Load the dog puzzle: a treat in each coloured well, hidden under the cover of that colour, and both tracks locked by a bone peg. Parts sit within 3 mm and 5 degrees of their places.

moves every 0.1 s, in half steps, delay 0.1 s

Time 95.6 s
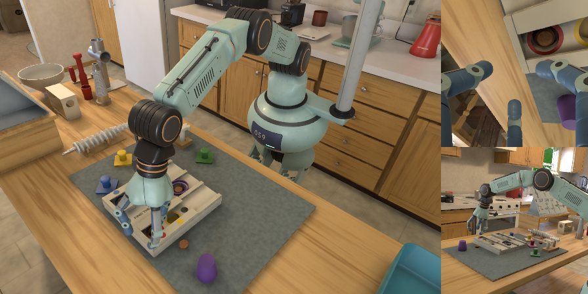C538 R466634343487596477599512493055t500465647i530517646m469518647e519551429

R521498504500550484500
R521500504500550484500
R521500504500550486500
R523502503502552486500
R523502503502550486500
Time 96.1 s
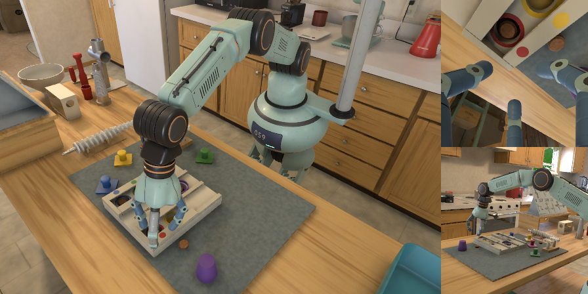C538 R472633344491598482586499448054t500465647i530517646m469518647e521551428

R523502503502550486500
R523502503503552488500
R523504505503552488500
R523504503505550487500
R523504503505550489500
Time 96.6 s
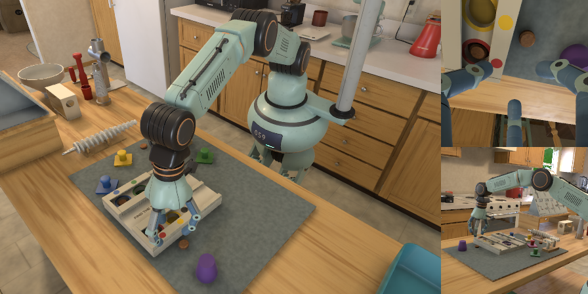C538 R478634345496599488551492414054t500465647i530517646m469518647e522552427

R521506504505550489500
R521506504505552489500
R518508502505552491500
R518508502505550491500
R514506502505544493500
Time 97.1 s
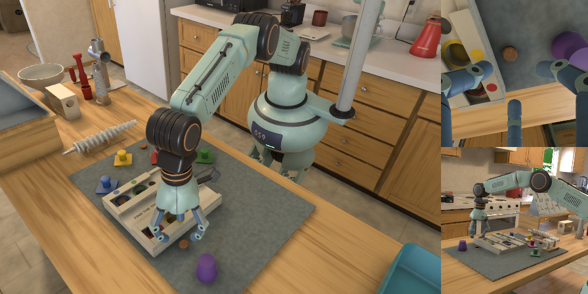C538 R485636346501600494499494400054t500465647i530517646m469518647e524554425

R510506503505538493500
R508514501504524496500
R504520500502512498500
R502516500
hold
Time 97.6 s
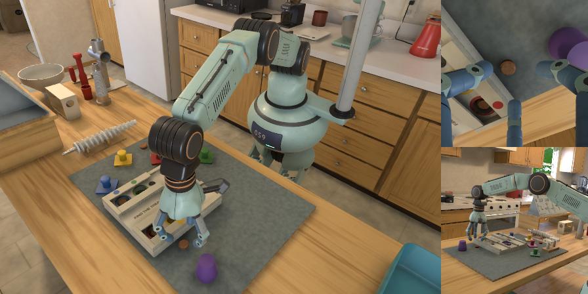C538 R487639347503600497479498402054t500465647i530517646m469518647e524556423

hold
hold
R500524498t500512500i490494500m511494500
R500546496500502500500
R502550496t500512500i489494500m511494500
R502538498t500504499i495498499m505497498
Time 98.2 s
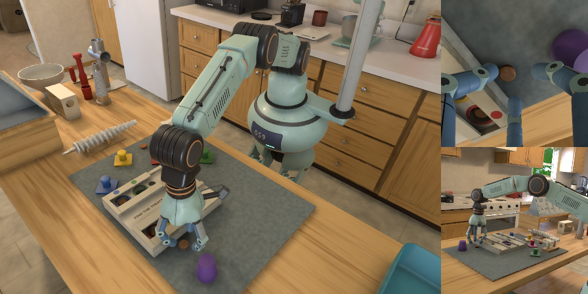C538 R487644346503600497478498402038t500474647i524513647m476514647e523559423

R500524500t500503500i497498500m503498500
R500510502t500503499i497498499m504497499
R500504500i497498499m504497499
Rt500503499i497498499m504497498
Rt500503499
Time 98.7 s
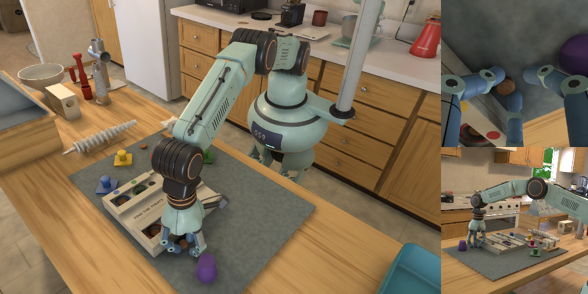C538 R487650346503600497478498403025t500479646i517510646m482511647e523562422

hold
hold
R500482500m502498499
R498462502i501501500m501498499
R497444506
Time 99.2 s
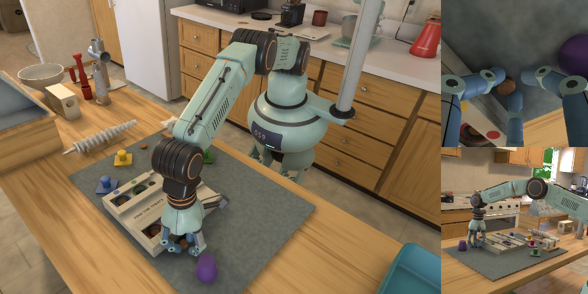C538 R487649346503600497478498402022t500480646i515508645m483511646e523561422

R494436515t500501500
R484436534
R472446552m501498500
R468478556502500500500
R472510552
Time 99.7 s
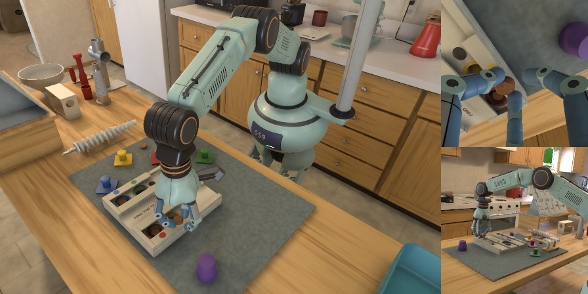C538 R482632355503600497478497403024t500479647i516509645m483510646e522546430

R482528532
R492528515
R498518504
Ri501500500
Rm501498499
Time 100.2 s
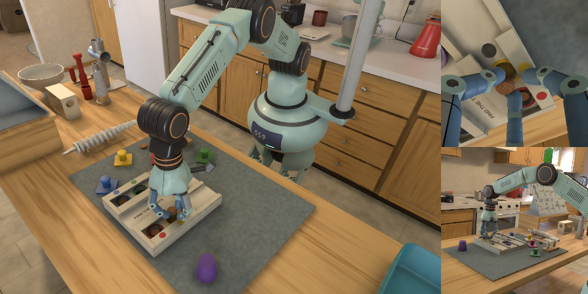C538 R479638361503600497478498402024t500479647i516509645m483510646e521545432

hold
hold
R500502500500498502500
hold
R502508500
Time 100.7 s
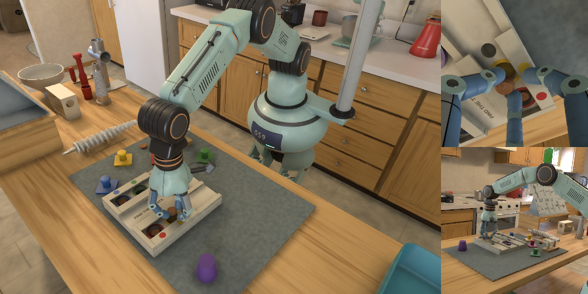C538 R479638361502600498479498402024t500479647i517509645m483510646e521545432

R502516500
R500514500
hold
hold
hold
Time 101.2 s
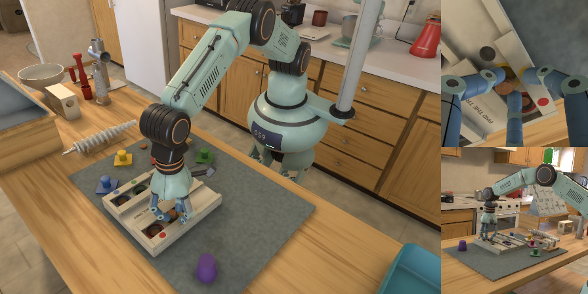C538 R479640361502600498479498402024t500479647i517509645m483510646e521546431

Rm500499500
Rt500499500m501500500
Rt500498500i502501500m498501500
Rt500497500m497502500
hold
Rt500498500i502501500
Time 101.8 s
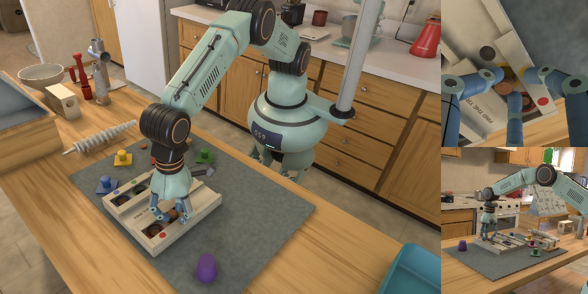C538 R479640361502600498479498402027t500477647i518510645m481511646e521546431

Ri502501501m499500500
Ri502502501m499500500
hold
hold
R498490498496506502500t500488500i511506500m490506500
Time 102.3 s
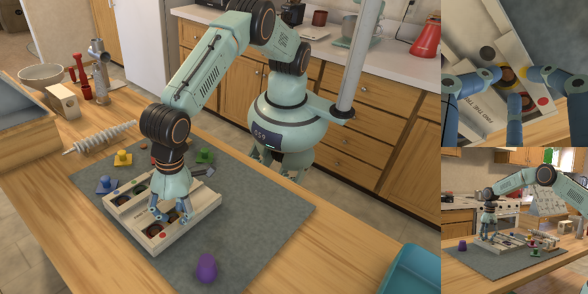C538 R479640361502600498479498402032t500476647i521512646m479512646e521546431

R496482496493514507500
R494486497487522512500
R491494493481530514500
R487500491476538515500
R483500488472542517500
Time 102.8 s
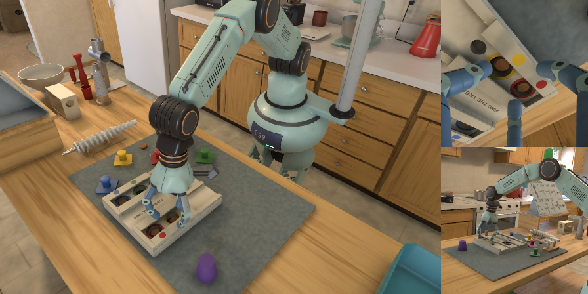C538 R477638359491599487461484409056t500464647i531518646m469518647e523540434

R485500490472540515500
R489502491475532511500
R491506495481524508500
R494510497487516506500
R498516498492508503500
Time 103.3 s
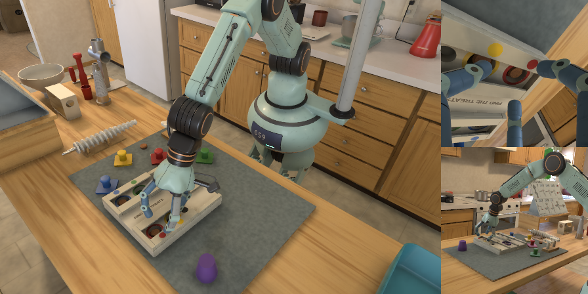C538 R473639357474592471439461431056t500464647i531518646m469518647e526534438

R500520500
R500514502
hold
R500504504
R498504504
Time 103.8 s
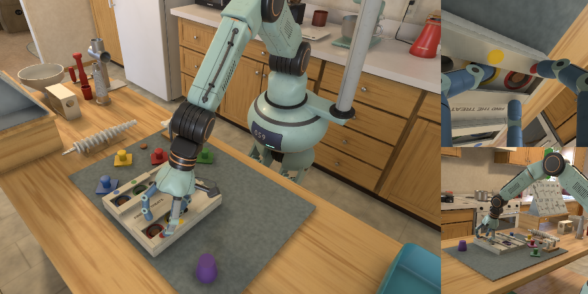C538 R473641357472591470438459433055t500465646i531518646m469518647e526534437

R496502504
R494502505t500497501
hold
R496502502
R494502505t500497501
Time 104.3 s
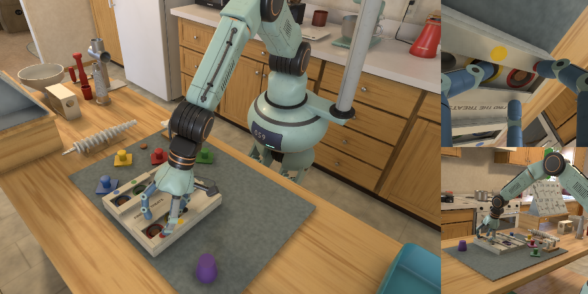C538 R472641358473591470438459433055t500465646i531518646m469518647e525534438

R494502505t500496501
R494502503
R496502502
R496504504
R496500502
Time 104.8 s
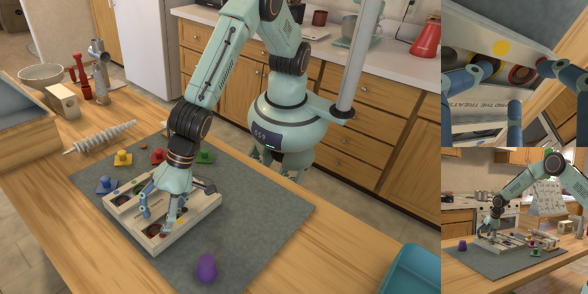C538 R471641359473591470438459433055t500465647i531518646m469518647e525534438

R496488500
R496474498
R498468500t500501500
R500472500
R500482500t500502499
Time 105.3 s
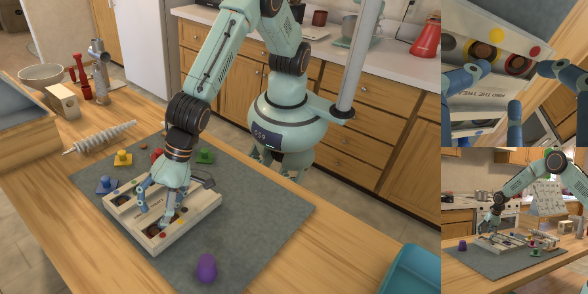C538 R470636359472591470438459433057t500463647i531518646m469518647e526531440

hold
hold
hold
R496490515500498498500t500502500i497499500m503498500
R488478534501496494500t500503499i496498499m504497499
R477478559501492490500t500502500i498499500m502499500
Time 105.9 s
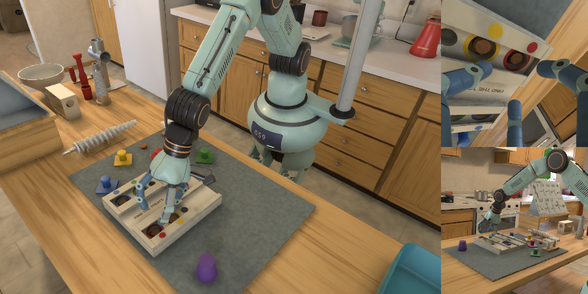C538 R470634360473591470438459433055t500464646i531518646m470518647e526530441

R467486580501490488500t500499500i501500500m498501500
R459494599500490486500t500499501i502501501
R456498610502488486500
R457500614502488486500
R457502616500488486500
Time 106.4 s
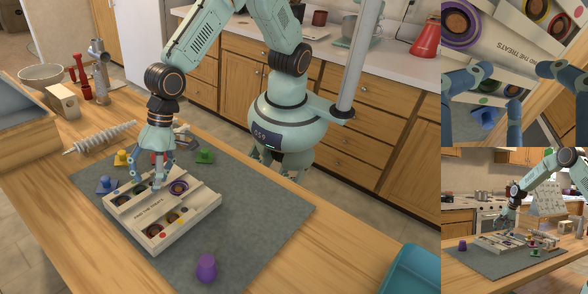C538 R462631383487594468440467427054t500465647i530517647m470517646e521523454

R455504616500488486500
R455506614500488486500
R457510614500488486500
R457512614500488486500
R457516616500488486500
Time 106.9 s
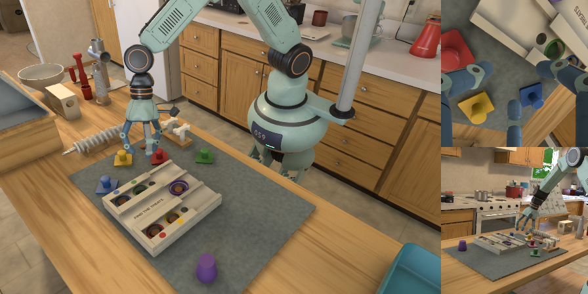C538 R451632414503594466444473421054t500465647i530517647m470517646e512522467

R458516609498488486500
R463520599498488484500
R471522582498490486500
R483526548499494492500
R494526521502496496500
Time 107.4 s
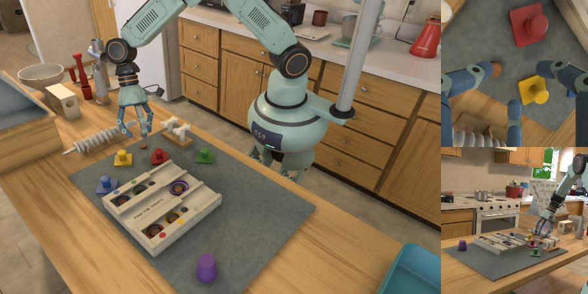C538 R441636442520592465450479416054t500465647i530517647m469517646e499530478

R500516504
hold
hold
hold
R505520489t500512500i489494500m510494500
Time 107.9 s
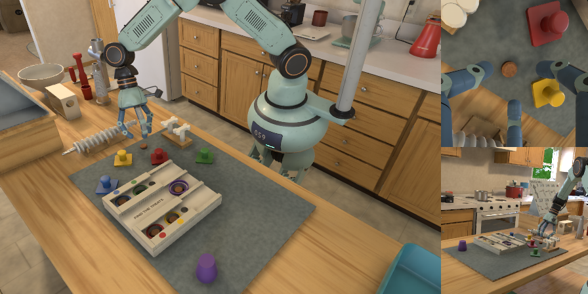C538 R440640445522591466451480415054t500465647i530517647m469517646e496532478

R510540479
R510544479t500511500i489494500m510494500
R508536485i495497500m504498500
R505522491t500501500m501500500
R502510496t500504499i495497498m504498499
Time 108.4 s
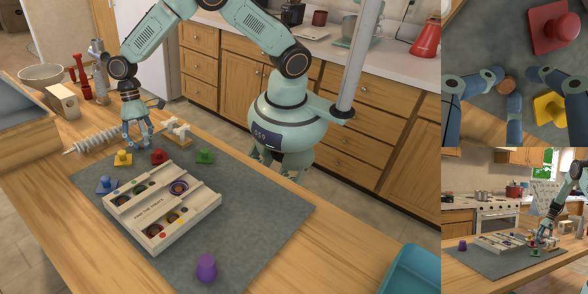C538 R442649440522591466451480415028t500479647i519511647m480512647e494536476

Rt500501500i499499500m503498500
R500506498498500500500t500503499i497498499m503498499
Ri497499499
Rt500503499m502498499
hold
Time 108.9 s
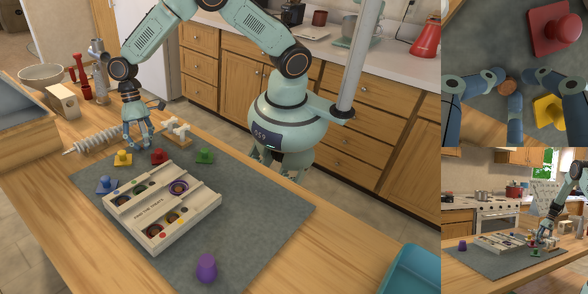C538 R443649440522591466451480415023t500480646i514509645m482511646e494536475

hold
R501488490
R503470477500496500500t500502500i501500500m501498499
R509462457500492502500t500501500
R515462434500490502500m500498500
R518466413500488500500i501500501
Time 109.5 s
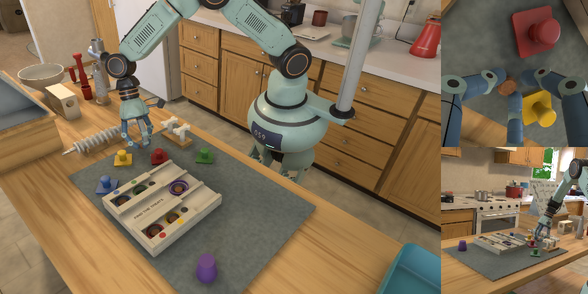C538 R444644435523591466454480414022t500480646i514508645m482511646e497534473

R521468401500488500500
R520470395498488500500i501501501
R522474395498488500500t500501500m501499499
R522480393500488500500t501500500
R522484395500486498500i501500500
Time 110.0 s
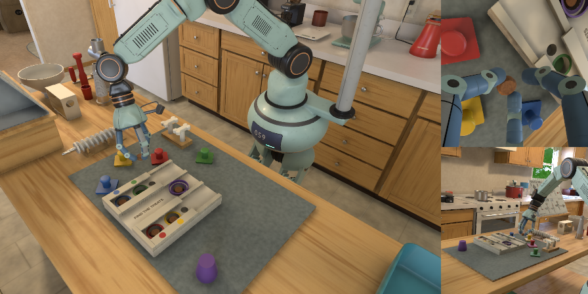C538 R449635406526592470465480408024t500480647i515509646m481511647e501537459

R519494405498488498500
R515504422498490500500
R508516451498492500500m499500500
R505524477
R501518492
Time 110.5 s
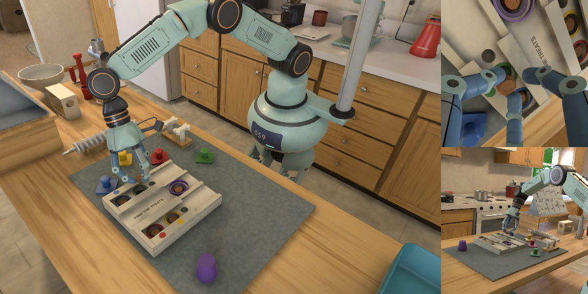C538 R453635386529592473474480406025t500480647i516509646m481511646e501545450

Rm501500500
hold
R500500502
Rm501499500
R500500500
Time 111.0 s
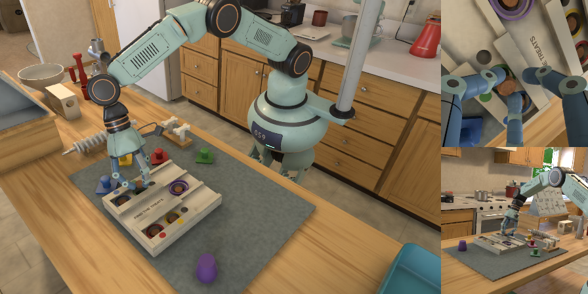C538 R453637385530591472474479406025t500480647i516509646m481512647e500547450

R500502498500498500500
R500512498
R500522498
R500520500
R500514500
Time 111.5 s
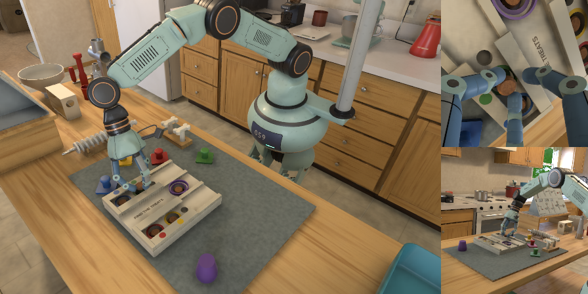C538 R453640385530591472475479405025t500480647i516509646m481512647e500548449

hold
hold
hold
hold
Rm501500500
Rt500498500i502501500m498501500
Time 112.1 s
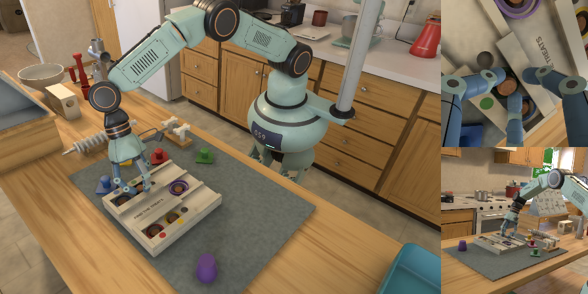C538 R453642385530591472475479405025t500480647i516509646m481512647e499549449

Rt500496500i504502500m496502500
Rt500496500
Ri503502500m499500500
hold
hold
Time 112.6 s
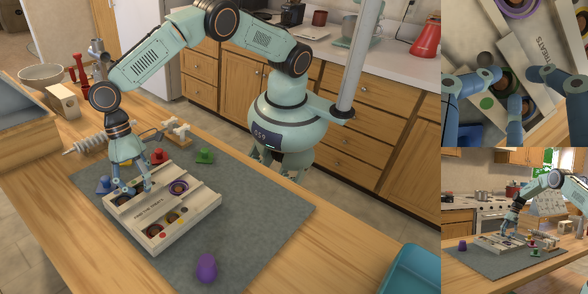C538 R453642385530591472475479405033t500476647i520511646m478513647e499549449

Ri501501500
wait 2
R498492498500504504500t500489500i510506500m491505500
R498484498503510508500
R496484498504518514500t500491500
R491490495504526520500m496502500
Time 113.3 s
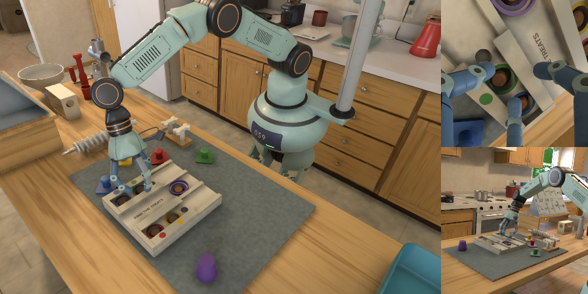C538 R453640385525593472471479407051t500466647i529517646m471517647e501547449

R487494493503532524500
R485494492501536526500
R485494492499538528500
R485498492497538527500
R487500491495534525500
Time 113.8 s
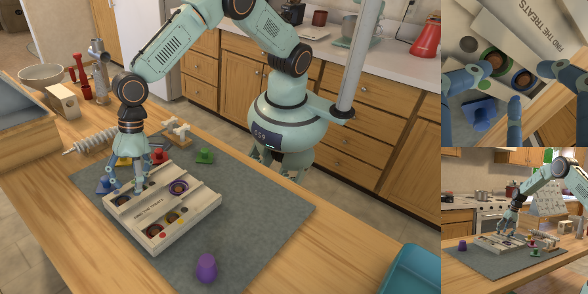C538 R448638383493595470448471419056t500464647i531518646m469518647e509536450

R489500493494528521500
R494502497496520517500
R498508498497512510500
R500514498496506504500
R500520500
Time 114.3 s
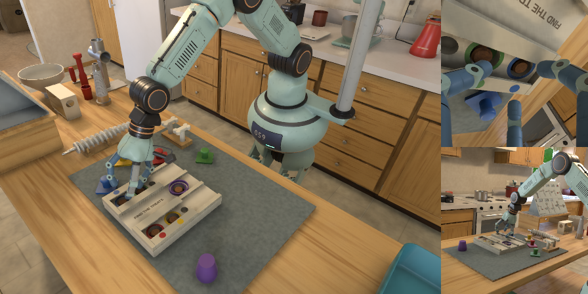C538 R446639382473591470438460432056t500464647i531518646m469518647e514532449

R498514502
R500508502
R502506500
R502504496
R501502494t500497501
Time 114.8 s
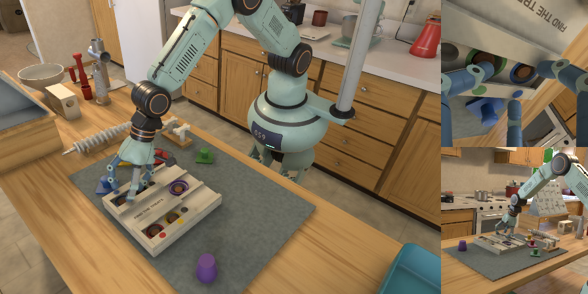C538 R446642382473591470438459433055t500466646i531518646m469518647e514533449

R503502494
Rt500497501
R502504496
R502504496t500496500
R502504496
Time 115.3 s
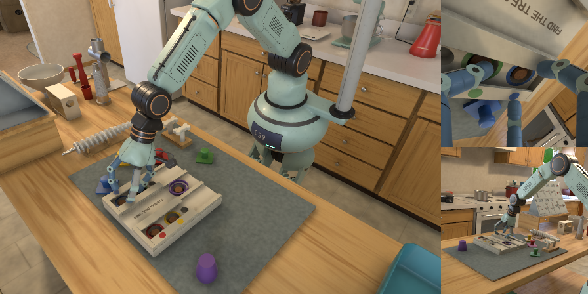C538 R446641380473591470438459433055t500465647i531518646m469518647e514533448

R501504494
R503504494t500497501
hold
R502500496
R501488494
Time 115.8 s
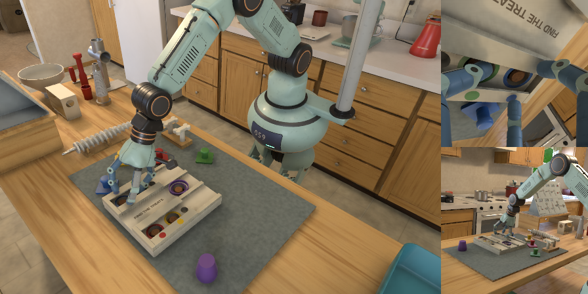C538 R447641379473591470438459433056t500464646i531518646m469518647e514533448

R500474496
R496468504t500501500
R495472509t500502500
R495482507
hold
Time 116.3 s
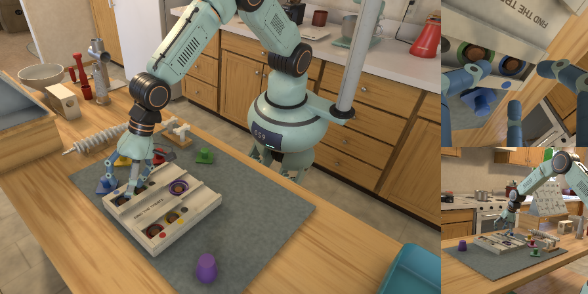C538 R446635380473591470438459433057t500463647i531518646m469518647e515531449

hold
hold
R493494491506498501500
R483492478514492502500
R471510459525486503500
R464530446529482505500
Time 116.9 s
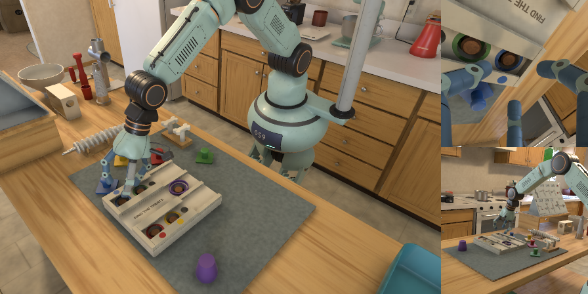C538 R444634378473593474440462429056t500464647i531518646m469518647e514533448

R469536455525484505500
R481530474517488504500
R491524489508494501500
R496522496
R498514500
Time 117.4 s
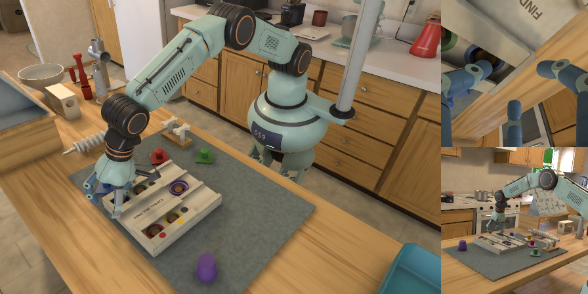C538 R437642369473596489451476416056t500464647i531518646m469518647e509552436

R500510502t500499500
R502508502
R504506502t500497501
R504504500t500496501
R504504500t500495501
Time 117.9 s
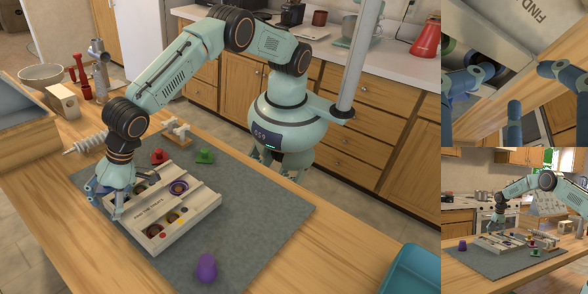C538 R437643369473596489451476416054t500467646i531518646m469518647e509552437

R504504500t500495501
R504504500t500494502
R504504498
R504506498
R504506500t500495501
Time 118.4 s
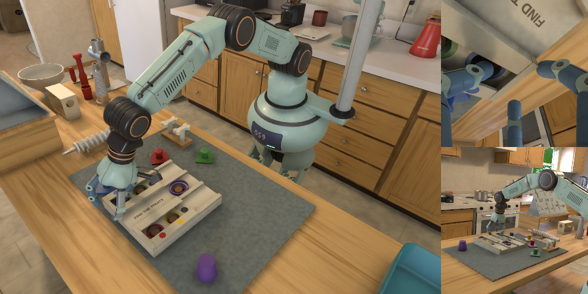C538 R438643369473596489451476416056t500465646i531518646m469518647e509551436

R504506500
R504506500t500495501
R504504500
R504490498
R502476498
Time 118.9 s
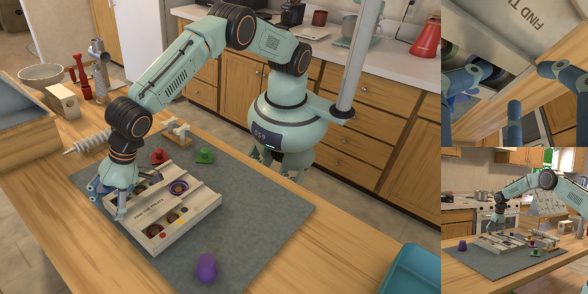C538 R439643369473596489451476416056t500464646i531519646m469518647e510551437

R495470509t500501500
R490472517t500503499
R492482515t500503499
hold
Rt500501500
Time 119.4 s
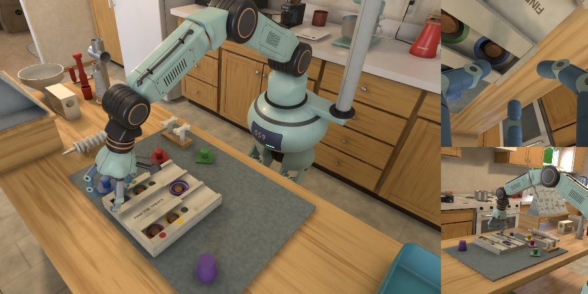C538 R438637371473596488451476416057t500463647i531518646m469518647e510547439

hold
R500498500500498500500t500505500i496497500m504498500
R495488509502492498500t500502500i499499500m501499500
R488478519504486496500t500503499i496497499m505497498
R480478538505474491500t500500501i499500500m501500500
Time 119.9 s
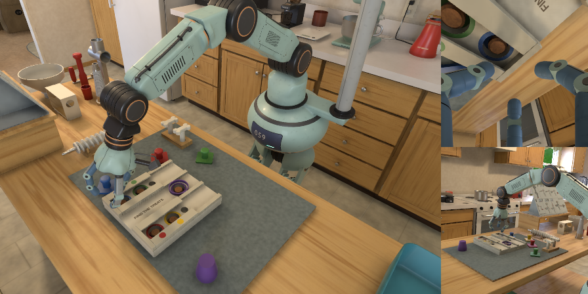C538 R437635373475596488454477414051t500466646i529517646m471517647e510547439

R470482558507464487500t500503499i496498499m504498499
R460488575506454485500
R455494582504450483500t500501500i501500500m499500500
R458500575502452486500t500502500i498499500m502499500
R470506556503462488500
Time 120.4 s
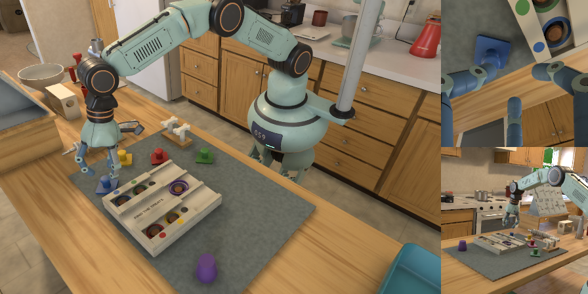C538 R428631391492599486487485402045t500469646i526515646m474515646e502546448

R482516532501474492500t500499501i501501501m499501501
R490526515502486496500i502501501m498501501
R496518504500494498500
hold
hold
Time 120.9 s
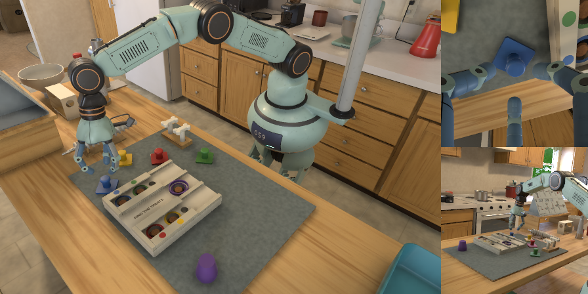C538 R425635397500599485504485401046t500468647i527516647m473515647e496552452

hold
R499522494t500506500i496498500m504497500
R499544490502500500500
R499548490t500506500i496497500m505497500
R499538492t500506500i496497500m505498500
R502526496t500506500i496497500m505498500
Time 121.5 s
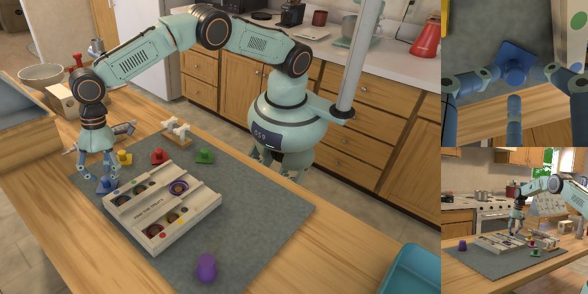C538 R425642395501599486504486401037t500474647i523514647m477513647e494556450

R502510498t500506500i496498500m505497500
Rt500506500i495498500m505497500
R500502500t500506500i496498500m505497500
Rt500502499i499499499m502499499
Rt500504497i495497497m505497497
